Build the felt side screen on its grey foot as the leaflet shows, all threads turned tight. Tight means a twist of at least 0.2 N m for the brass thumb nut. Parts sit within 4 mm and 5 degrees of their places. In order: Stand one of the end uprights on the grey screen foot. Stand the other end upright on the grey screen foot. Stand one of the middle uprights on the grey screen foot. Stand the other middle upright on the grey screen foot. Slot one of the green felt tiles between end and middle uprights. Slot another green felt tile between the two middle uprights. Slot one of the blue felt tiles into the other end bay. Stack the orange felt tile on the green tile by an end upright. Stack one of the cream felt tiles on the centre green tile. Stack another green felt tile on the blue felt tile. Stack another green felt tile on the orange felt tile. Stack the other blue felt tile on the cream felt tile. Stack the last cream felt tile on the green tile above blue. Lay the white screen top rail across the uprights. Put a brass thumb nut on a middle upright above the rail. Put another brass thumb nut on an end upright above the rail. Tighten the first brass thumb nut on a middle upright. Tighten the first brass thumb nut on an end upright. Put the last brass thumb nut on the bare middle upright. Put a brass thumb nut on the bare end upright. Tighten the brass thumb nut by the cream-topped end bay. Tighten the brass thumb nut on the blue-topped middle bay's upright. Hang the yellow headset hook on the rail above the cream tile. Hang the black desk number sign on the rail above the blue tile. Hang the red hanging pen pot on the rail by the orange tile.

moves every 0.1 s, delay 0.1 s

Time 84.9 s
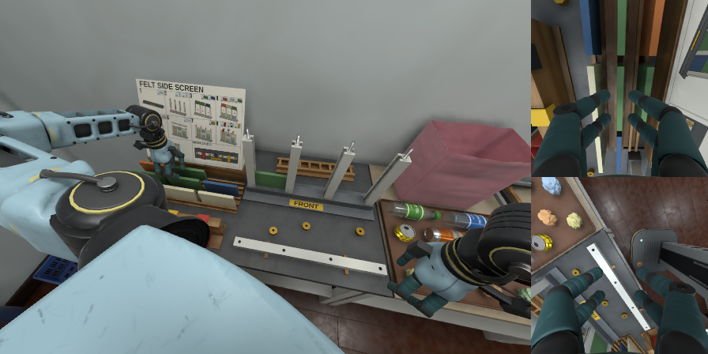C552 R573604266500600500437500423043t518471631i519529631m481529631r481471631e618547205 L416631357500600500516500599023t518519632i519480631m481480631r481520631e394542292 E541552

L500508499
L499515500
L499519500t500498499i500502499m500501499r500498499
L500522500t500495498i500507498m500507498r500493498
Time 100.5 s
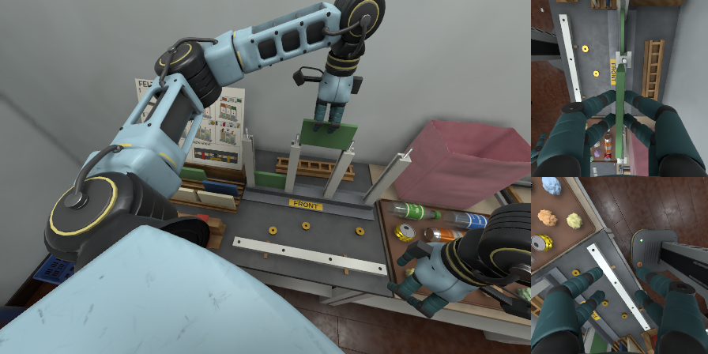C552 R572604266500600500437500423043t518471631i519529631m481529631r481471631e617547205 L537573350500600499518501598005t518511630i519490630m481489630r481511630e464539338 E541552

L500502502
hold
hold
hold
L499501499499499500500
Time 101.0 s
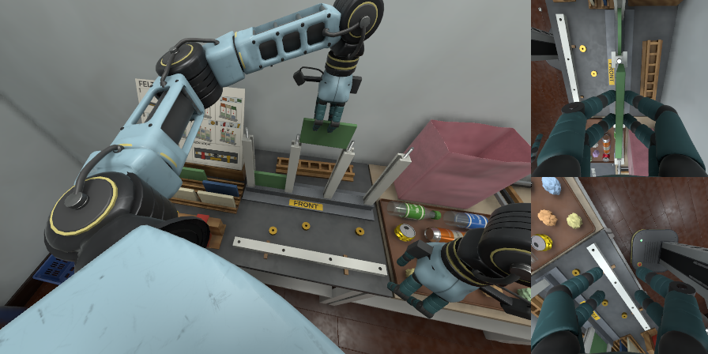C552 R572604266500600500437500423043t518471631i519529631m481529631r481471631e618547205 L537574350500600500518500598005t518511630i519490630m481489630r481511630e464540338 E541552

L499503499499498500500
L499505499e500499500
L500507499499499500500
L500509499
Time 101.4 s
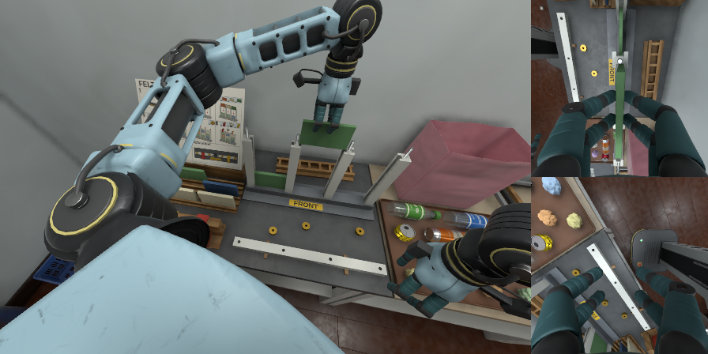C552 R572604266500600500437500423043t518471631i519529631m481529631r481471631e618548205 L537576350500600499516501599005t518511630i519490630m481489630r481511630e464540338 E541552

L499512499
L499515499
L499517498501500500500
L499523498505500499500
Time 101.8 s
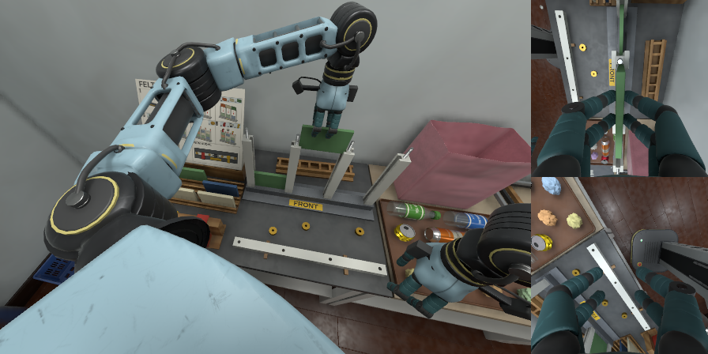C552 R572604266500600500437500423043t518471631i519529631m481529631r481471631e618548205 L537581350500600498516502599005t518511630i519490630m481489630r481511630e463542339 E541552

L499529497510500498500
L499535497515500497500
L499536497519500496500
L499537496521500496500
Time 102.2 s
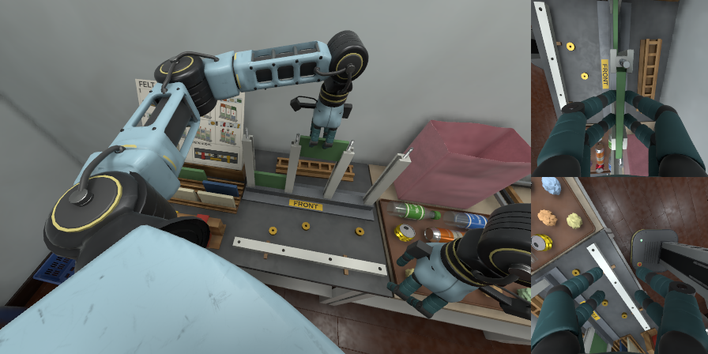C552 R572604266500600500437500423043t518471631i519529631m481529631r481471631e618548205 L537591350502599513516487598005t518512630i519490630m481490630r481511630e460545339 E541552

L498538496521500495500
L499544496518500496500
L499550497514500497500
L499557498509500498500
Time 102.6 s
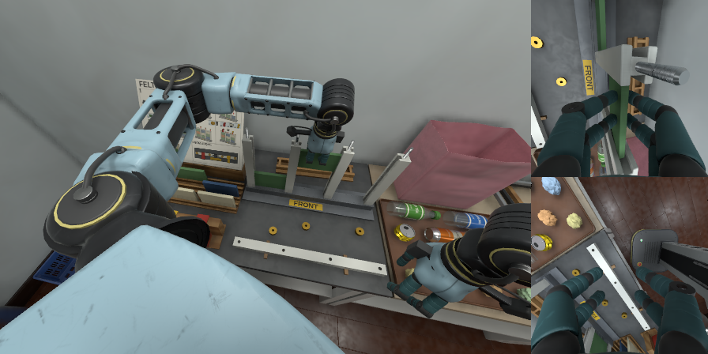C552 R572604266500600500437500423043t518471631i519529631m481529631r481471631e618548205 L537606350506594534515466593005t518512631i519491629m481491629r481512631e458550339 E541552

L499561498e504520499
L499561498t500493497m500507497r500488494e506522498
L499556499e506520498
L499546499
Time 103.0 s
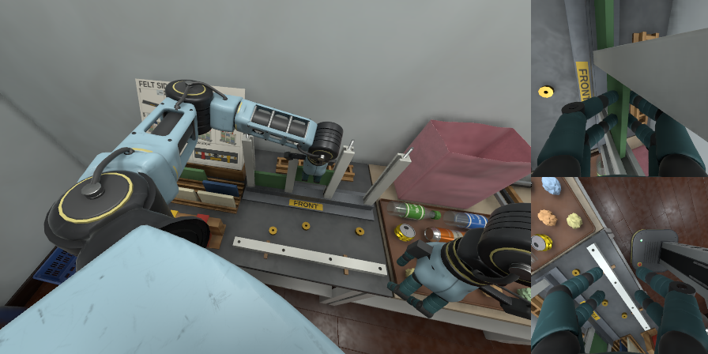C552 R572604266500600500437500423043t518471631i519529631m481529631r481471631e618547205 L537625350506593537514462591005t518513631i519492629m481491629r481512631e460557339 E541552

L499535500
L499524500
L499516500t500494498i500506498m500505499r500491496
Lt500498500i500502500m500502500r500497499
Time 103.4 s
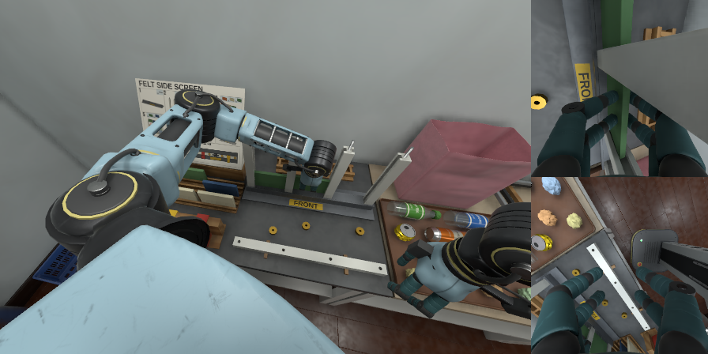C552 R572604266500600500437500423043t518471631i519529631m481529631r481471631e618547205 L537635350506593537514462591005t518513631i519491629m481491629r481512631e461561338 E541552

Lt500501500i500499500m500499500r500501500
Lt500503500i500497500m500497500r500503500
Lt500505499i500495500m500494500r500504499
Lt500507499i500490501m500490501r500507499
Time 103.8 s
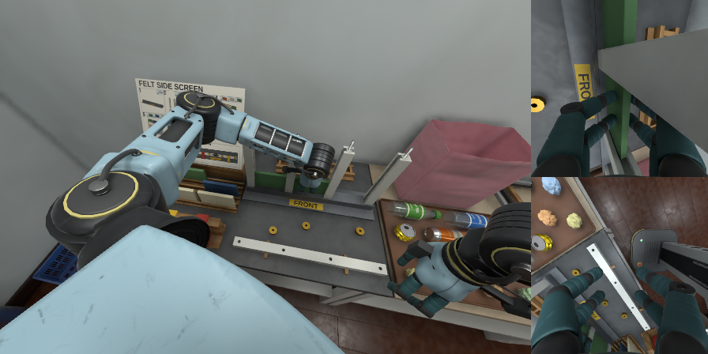C552 R572604266500600500437500423043t518471631i519529631m481529631r481471631e618547205 L537636350507593537514462591011t518516631i519489629m481488629r481516631e461561338 E541552

Li500488502m500489502r500506500
Lt500503500i500492501m500493501r500504500
Lm500497501
Li500499500
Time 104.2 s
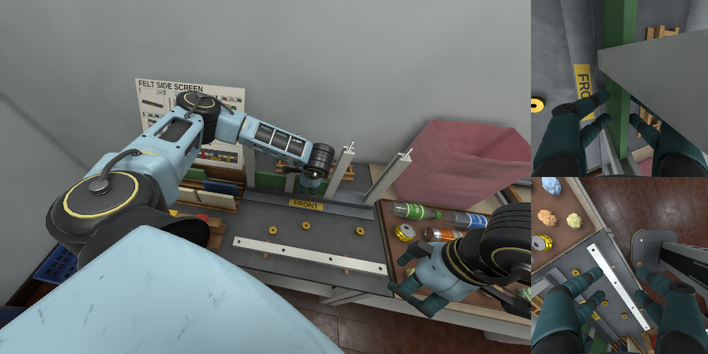C552 R572604266500600500437500423043t518471631i519529631m481529631r481471631e618547205 L537636350507592538514462591027t518522631i519479631m481479631r481521631e461561338 E541552

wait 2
L499493499
L499486497499500500500
L498477489496501501500t500497500i500505499m500505499r500495499
L497473478492501502500t500498500i500502500m500502500r500498500
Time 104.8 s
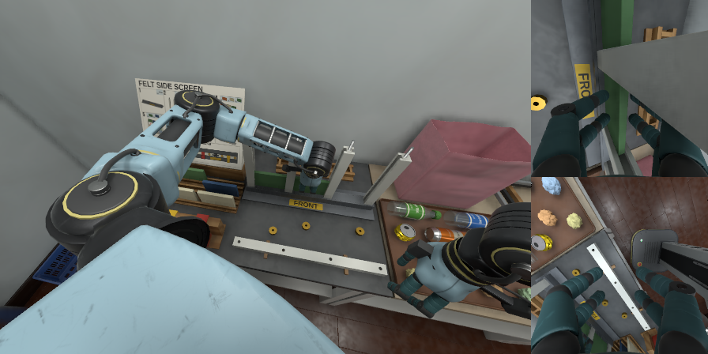C552 R572604266500600500437500423043t518471631i519529631m481529631r481471631e618547205 L537632349507593536514463592026t518521631i519479631m481479631r481521631e460560338 E541552

L495477464486501503500t500497499i500504499m500505499r500496499
L491485454481500504500t501500500i500499500m500500501r500501500
L482492452479500505500t500500501i500499501m500499501r500501501
L469496456479500505500t500501501
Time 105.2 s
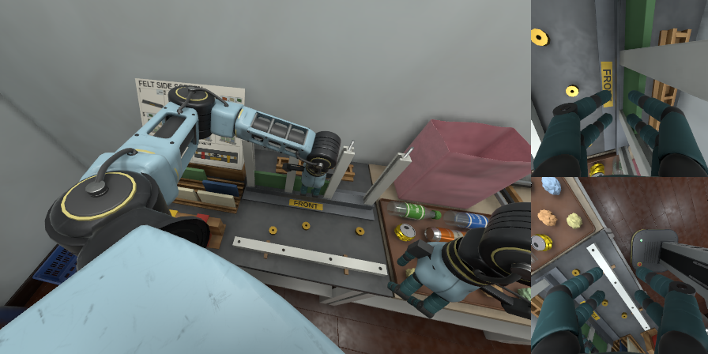C552 R572604266500600500437500423043t518471631i519529631m481529631r481471631e618547205 L534626336503598519516481597022t519519631i519481630m481482631r481519630e458558339 E541552

L454497473484500503500m500499500
L441499490490500502500e446494494
L433500503494500501500e436489489
L430501508
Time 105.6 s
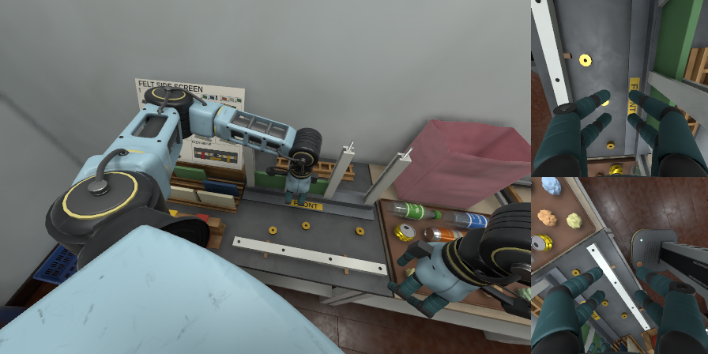C552 R572604266500600500437500423043t518471631i519529631m481529631r481471631e618547205 L518626330501600505517494598023t519520631i519480631m481481631r481520631e442557337 E541552

L430501510497500501500
L430500511
L430500511498500501500
L430501511498500501500
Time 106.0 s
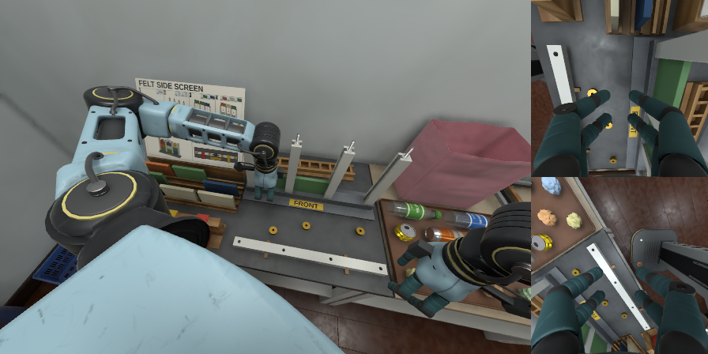C552 R572604266500600500437500423043t518471631i519529631m481529631r481471631e618547205 L495626333502600503517497599023t519520631i519480631m481481631r481520631e420553327 E541552

L430501512
L431501513498500502500
L433503519
L436505525
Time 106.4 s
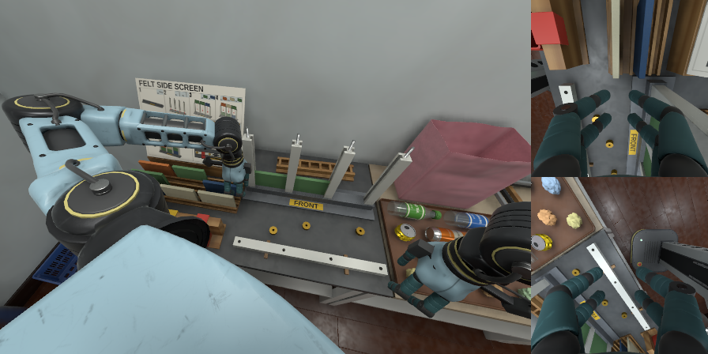C552 R572604266500600500437500423043t518471631i519529631m481529631r481471631e618547205 L472627338501600500517499599023t519520631i519480631m481481631r481520631e404549311 E541552

L443507532
L452508534
L465508530
L477506522
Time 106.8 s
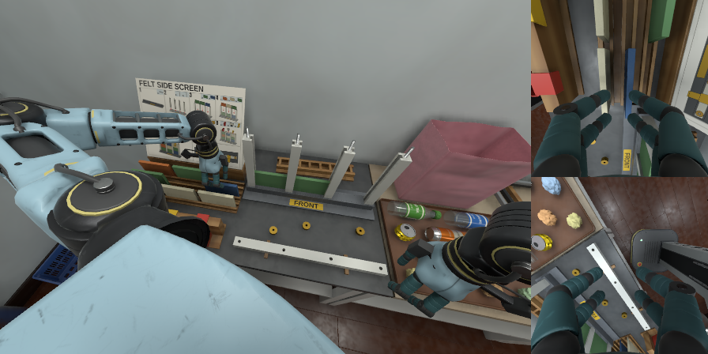C552 R572604266500600500437500423043t518471631i519529631m481529631r481471631e618547205 L456629348500600500517500599023t519520631i519480631m481481631r481520631e399546304 E541552

L488504512
L495503505
hold
hold
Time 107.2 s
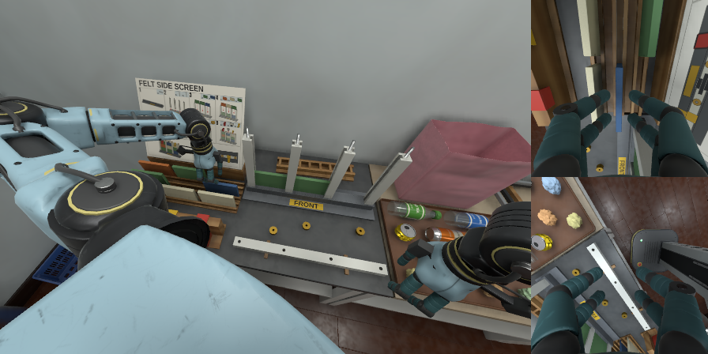C552 R572604266500600500437500423043t518471631i519529631m481529631r481471631e618547205 L452631352500600500517500599023t519520631i519480631m481481631r481520631e399546305 E541552

L500500499500500500500
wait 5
L501498498
hold
hold
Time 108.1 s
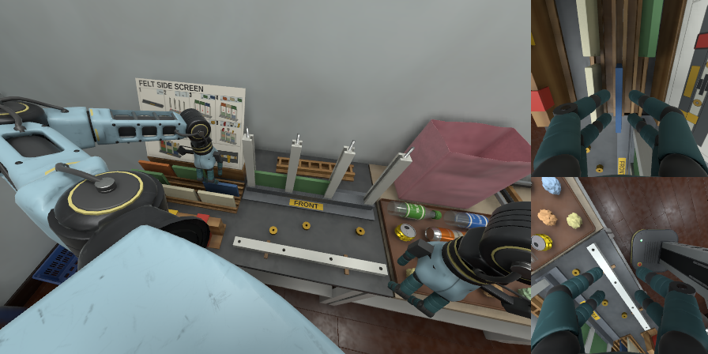C552 R572604266500600500437500423043t518471631i519529631m481529631r481471631e618547205 L452631351500600500517500599023t519520631i519480631m481481631r481520631e399546305 E541552

hold
L501503498
L501508498
L501515497
L501520497t500499500i500502500m500501500r500498500
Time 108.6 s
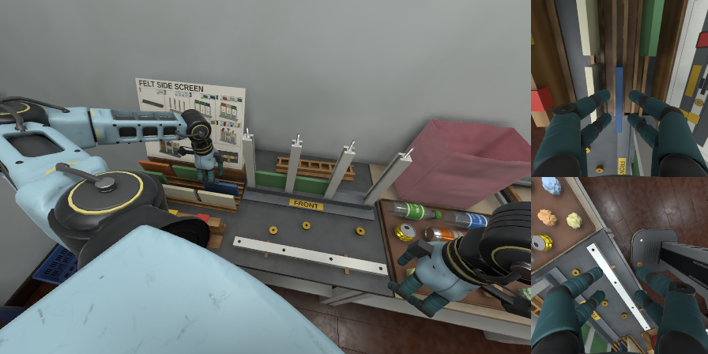C552 R572604266500600500437500423043t518471631i519529631m481529631r481471631e618547205 L453632351500600500517500599023t519520631i519480631m481481631r481520631e400547306 E541552

L501522497t500495499i500507498m500506498r500493498
L501521498t500495500i500505500m500505500r500495500
L500518499t500495500i500505500m500505500r500495500
L500514498t500496501i500504501m500503501r500496501
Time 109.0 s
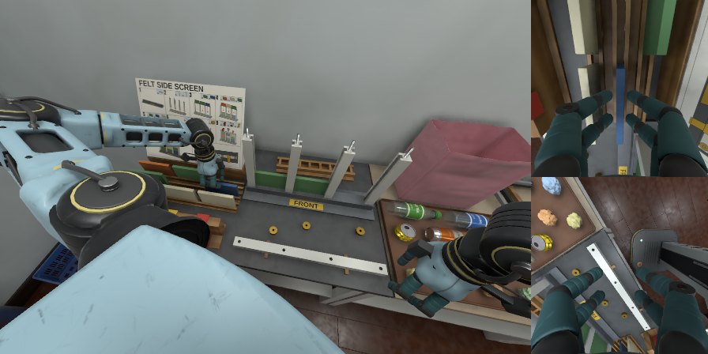C552 R572604266500600500437500423043t518471631i519529631m481529631r481471631e618547205 L453640351500600500517500599014t519516631i519485631m481485630r481515631e402548308 E541552

L500508498t500496500i500504500m500504500r500496500
Lt500497499i500504499m500504499r500496499
Lt500494497i500509496m500509496r500491496
Lt500492496i500513494m500512494r500487494
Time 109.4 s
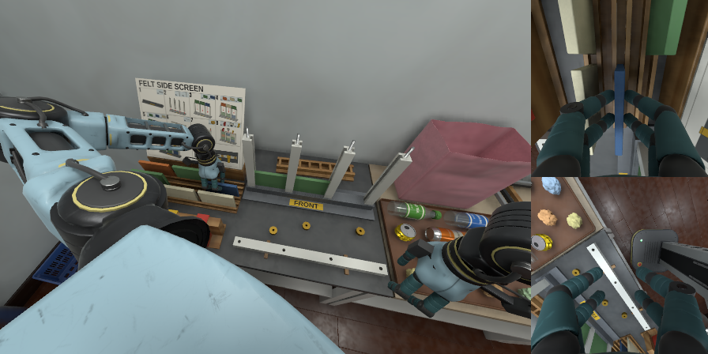C552 R572604266500600500437500423043t518471631i519529631m481529631r481471631e618547205 L453643351500600500517500599008t519512631i519488631m481488631r481512631e402548309 E541552

Lm500512495
Li500511495r500489495
Lm500510496
hold
Li500510496
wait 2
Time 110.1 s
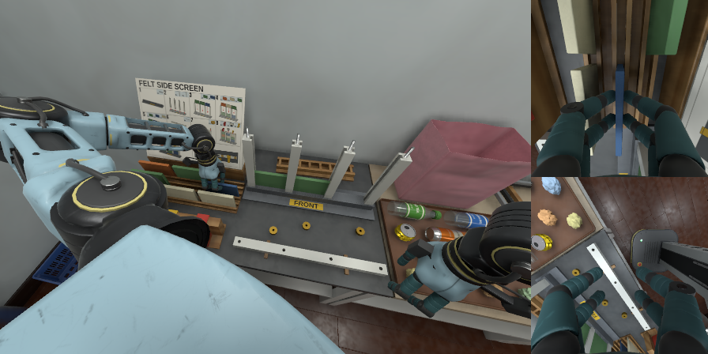C552 R572604266500600500437500423043t518471631i519529631m481529631r481471631e618547205 L453643351500600500517500599005t519511630i519489630m481489630r481511630e402548309 E541552

L500493499
L500484499
L501470499
L500456499e489497484
L501444498e488499481
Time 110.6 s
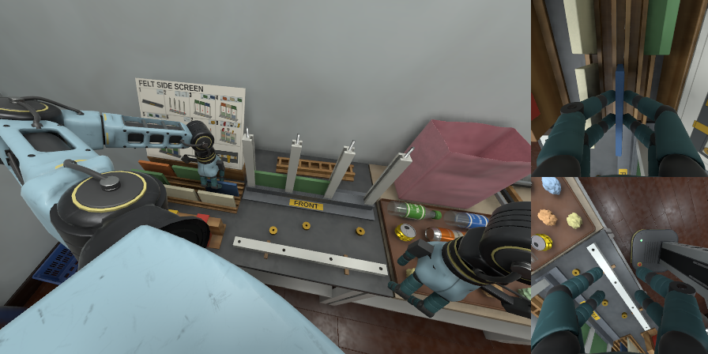C552 R572604266500600500437500423043t518471631i519529631m481529631r481471631e618547205 L453637351500600500517500599005t519511630i519489630m481489630r481511630e400547306 E541552

L502436498
L505433498
L508432499
L512432499
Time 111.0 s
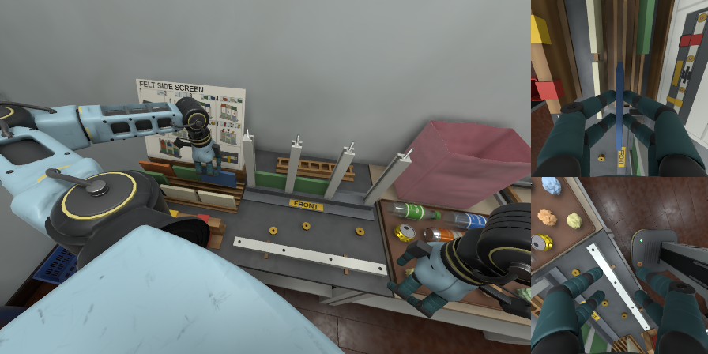C552 R572604266500600500437500423043t518471631i519529631m481529631r481471631e618548205 L454617351500600501517499599005t519511630i519489630m481489630r481510630e398547301 E541552

L517432499499501500500
L523434498
L529438497
L539447494
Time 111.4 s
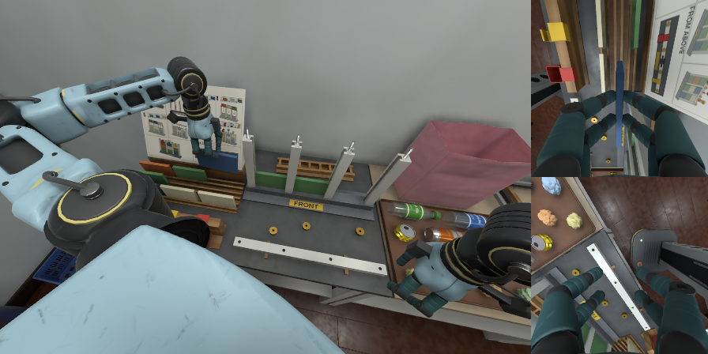C552 R572604266500600500437500423043t518471631i519529631m481529631r481471631e618548205 L460595351500600500517500598005t519511630i519489630m481489630r481510630e400547306 E541552

L550457492500501500500
L559470490
L565481488
L567489487
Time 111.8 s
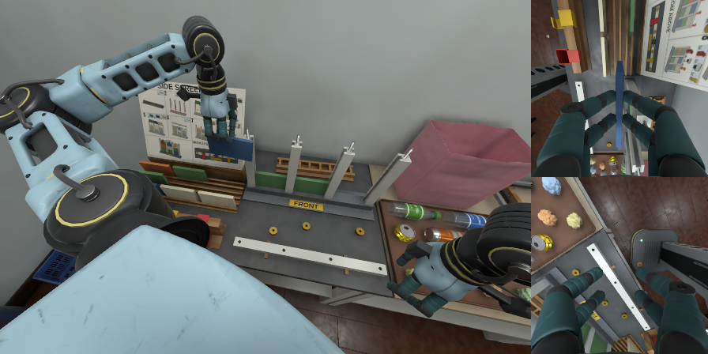C552 R572604266500600500437500423043t518471631i519529631m481529631r481471631e618548205 L476582349500600500518500598005t519511630i519489630m481489630r481510630e411547320 E541552

L568492486
L568493486e558497535
L568493485e561494530
L568494486
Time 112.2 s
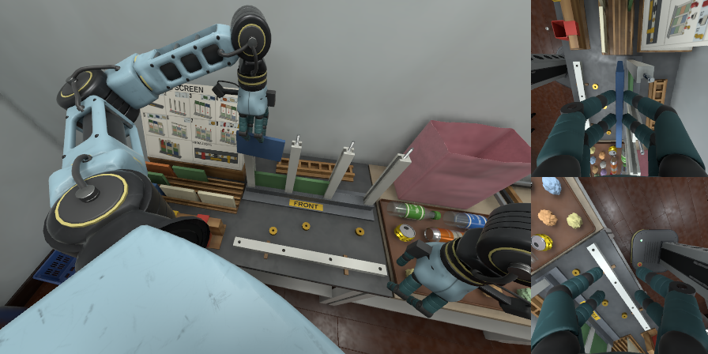C552 R572605266500600500437500423043t518471631i519529631m481529631r481471631e618548205 L498579346499600500518500598005t519511630i519489630m481489630r481510630e430546333 E541552

L568494486
L568494486
L568494486e565486508
L568493486e565482502
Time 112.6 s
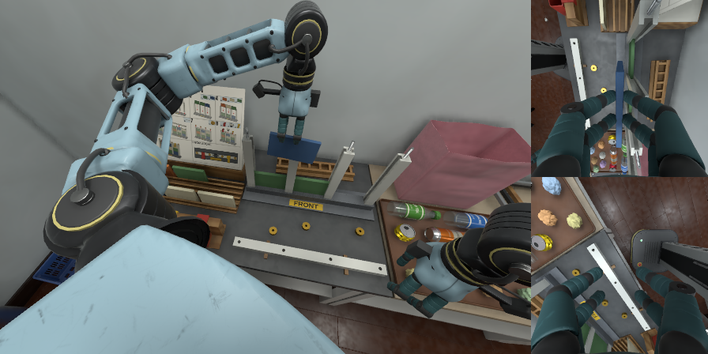C552 R572604266500600500437500423043t518471631i519529631m481529631r481471631e618548205 L521577342499600500518501598005t519511630i519489630m481489630r481510630e451543338 E541552

L568493487t500495499m500510496
L568493487
L568494487
L567494487
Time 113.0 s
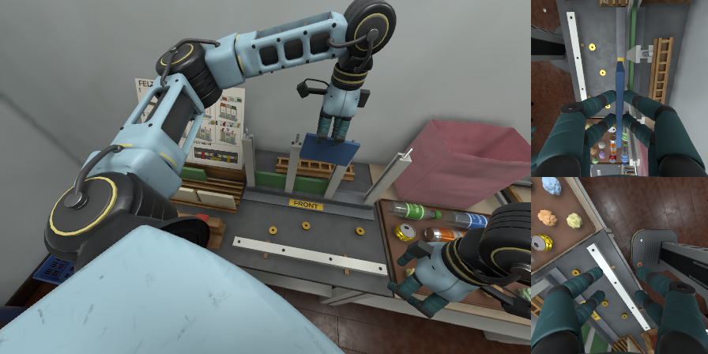C552 R572604266500600500437500423043t518471631i519529631m481529631r481471631e618547205 L544574338499600499518501598005t519511631i519489630m481489630r481510630e473538337 E541552

L566494488
L559495493
L551496500
L538497511
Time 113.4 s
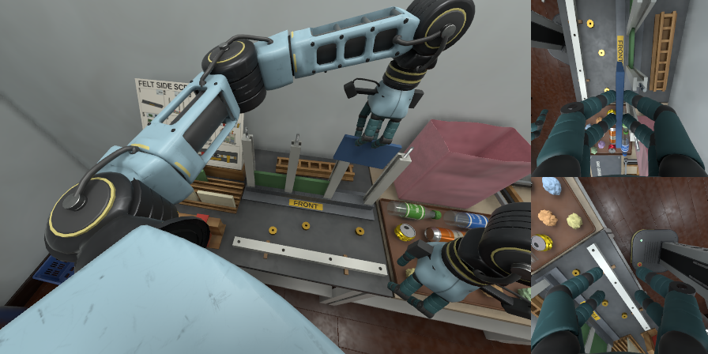C552 R572604266500600500437500423043t518471631i519529631m481529631r481471631e617547205 L565573335499600499518501598005t519511631i519489630m481489630r481510630e493535328 E541552

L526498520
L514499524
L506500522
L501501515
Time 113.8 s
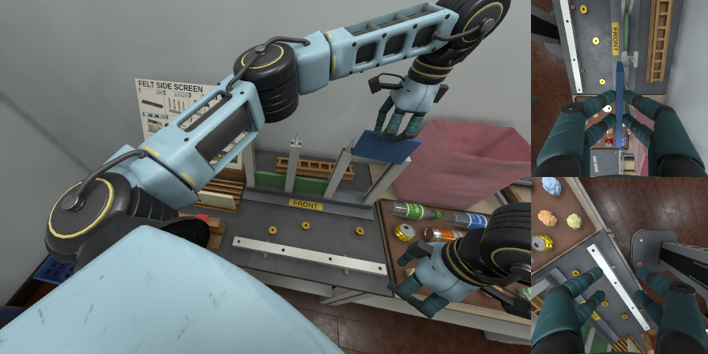C552 R572604266500600500437500423043t518471631i519529631m481529631r481471631e617547205 L574572341499600499518501598005t519511631i519489630m481489630r481510630e502534321 E541552

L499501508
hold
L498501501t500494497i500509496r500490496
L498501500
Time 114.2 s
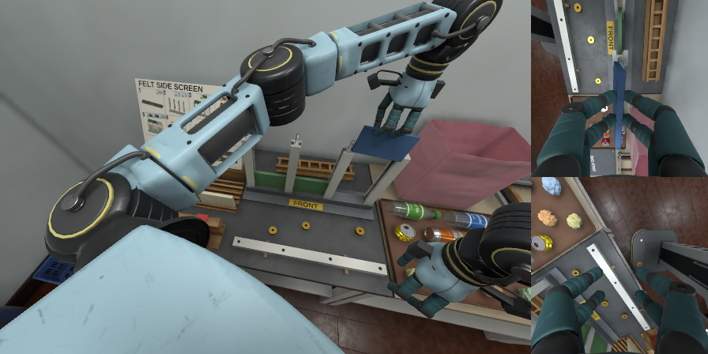C552 R572604266500600500437500423043t518471631i519529631m481529631r481471631e617547205 L574573344500600500518500598005t519511631i519490630m481489630r481511630e503534321 E541552

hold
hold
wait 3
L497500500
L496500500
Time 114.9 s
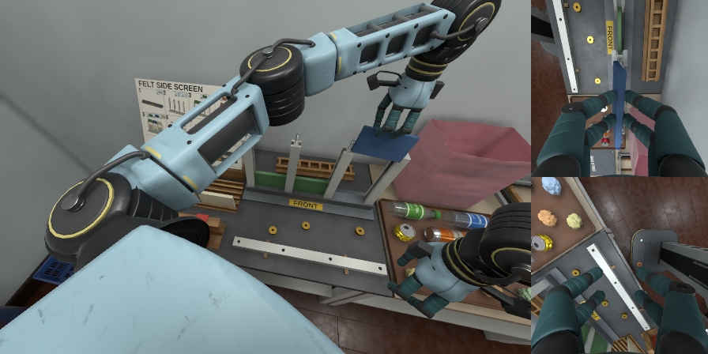C552 R572604266500600500437500423043t518471631i519529631m481529631r481471631e617547205 L574573344500600500518500598005t518512631i519490630m481489630r481511630e503535321 E541552

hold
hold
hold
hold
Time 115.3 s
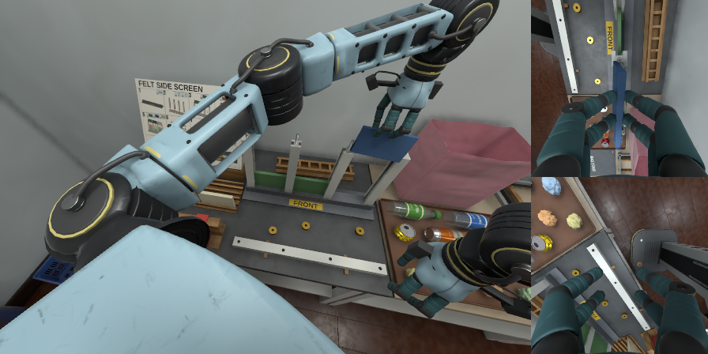C552 R572604266500600500437500423043t518471631i519529631m481529631r481471631e617547205 L574573344500600500519500598005t518512631i519490630m481489630r481511630e502535322 E541552

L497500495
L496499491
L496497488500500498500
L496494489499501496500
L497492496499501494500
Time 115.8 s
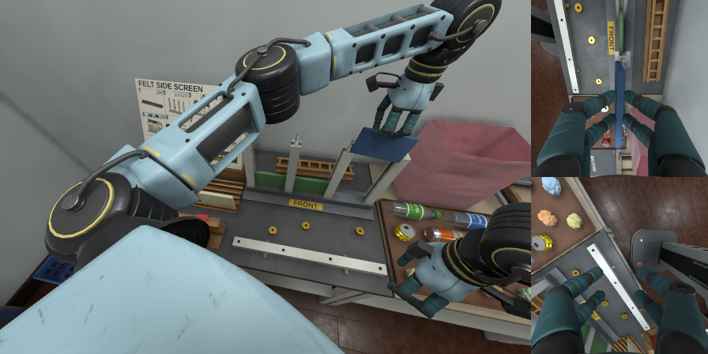C552 R572604266500600500437500423043t518471631i519529631m481529631r481471631e617547205 L573573341501600500518500598005t518511630i519490630m481489630r481511630e499535324 E541552

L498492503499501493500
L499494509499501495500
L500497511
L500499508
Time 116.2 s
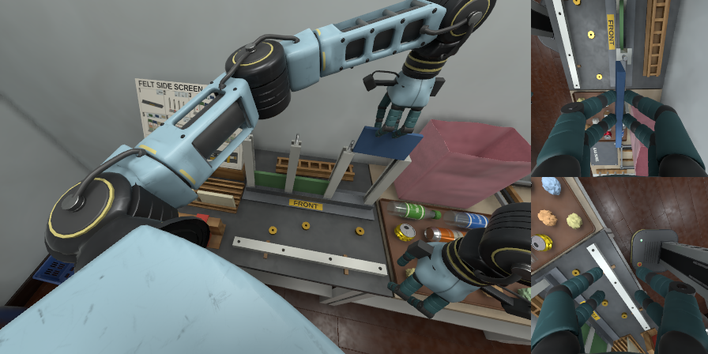C552 R572604266500600500437500423043t518471631i519529631m481529631r481471631e617547205 L574571343507600499520499598005t518511630i519490630m481489630r481511630e497535325 E541552

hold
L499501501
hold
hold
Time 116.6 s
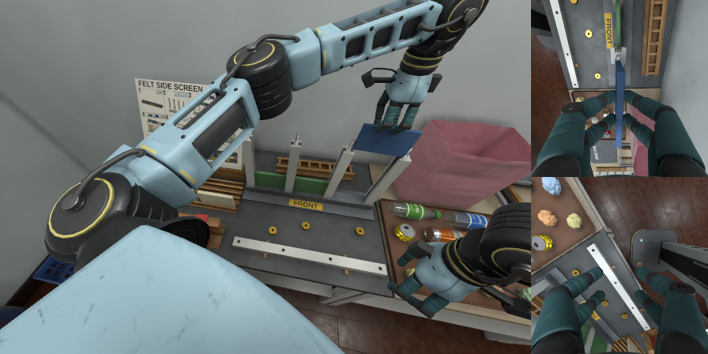C552 R572604266500600500437500423043t518471631i519529631m481529631r481471631e617547205 L574571344508600499520500598005t518511630i519490630m481489630r481511630e498535325 E541552

hold
L498501499502498499500i500508497r500489495
L498502498503496498500
L498505498503496498500
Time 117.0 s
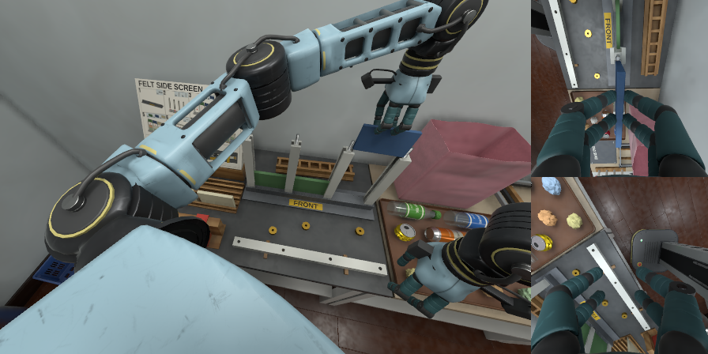C552 R572604266500600500437500423043t518471631i519529631m481529631r481471631e617547205 L574571344509600501518498598005t518511630i519490630m481489630r481511630e497535326 E541552

L498507499
L498510499
L498511499
L498509499
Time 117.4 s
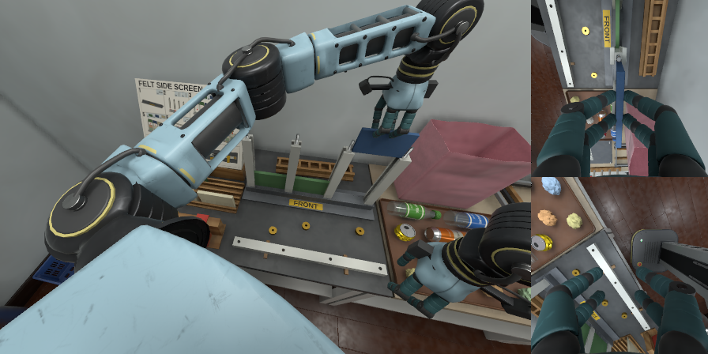C552 R572604266500600500437500423043t518471631i519529631m481529631r481471631e617547205 L574574344510600502516496599005t518511630i519490630m481489630r481511630e495536327 E541552

hold
hold
hold
hold
L499506500
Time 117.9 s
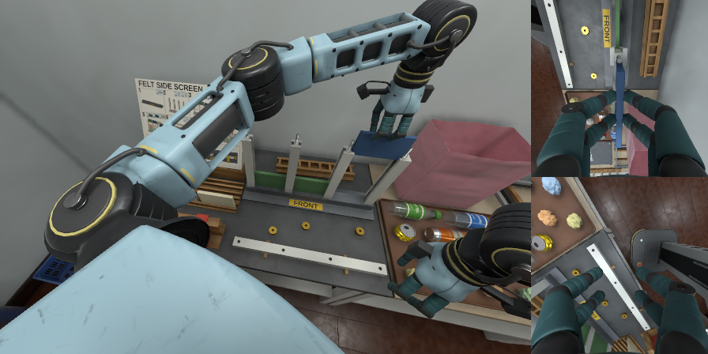C552 R572604266500600500437500423043t518471631i519529631m481529631r481471631e617547205 L574576344509600502516496599005t518511630i519490630m481489630r481511630e495537328 E541552

L499514500501500500500
L499525499506500499500
L499535498512500498500
L498542497518500497500
